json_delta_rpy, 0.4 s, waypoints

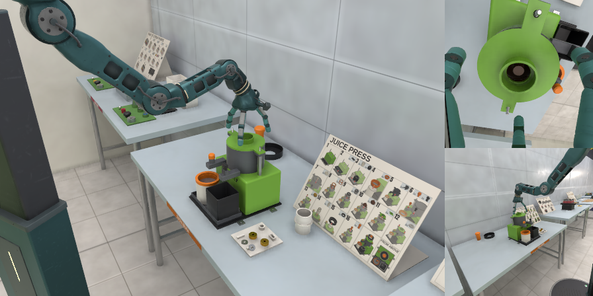R 577 -267 282, -1 1 -100, -71 70 1, 148, tips 0 -85 152, 73 42 152, -72 42 152. Base. Camera -511 -824 860, 76 46 -46, 50 -86 -2

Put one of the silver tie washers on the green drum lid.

{"arm": {"position": {"x": 0.0, "y": -0.1, "z": 6.9}, "grip": 0.89, "thumb": {"thumb_x": 0.0, "thumb_y": 13.5, "thumb_z": -0.2}, "index": {"index_x": -9.9, "index_y": -5.9, "index_z": 0.0}, "middle": {"middle_x": 9.9, "middle_y": -5.9, "middle_z": -0.1}}, "base": {"forward": 0.1, "left": 0.0, "turn_left": 0.0}}
